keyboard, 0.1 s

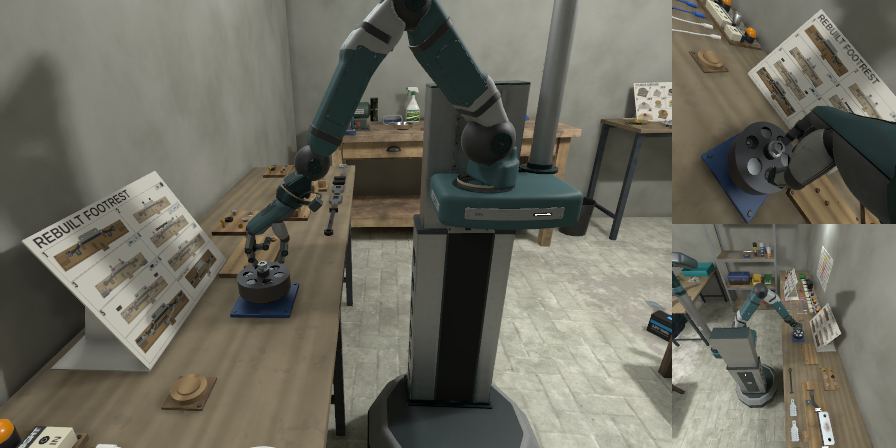R -166 404 767, 0 100 0, -98 0 -19, 25, tips 15 21 124, 14 77 125, 7 44 74. Base. Camera 508, -2 39 92, 100 4 0

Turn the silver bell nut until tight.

> d2 w2 x3 index 0 -1 0
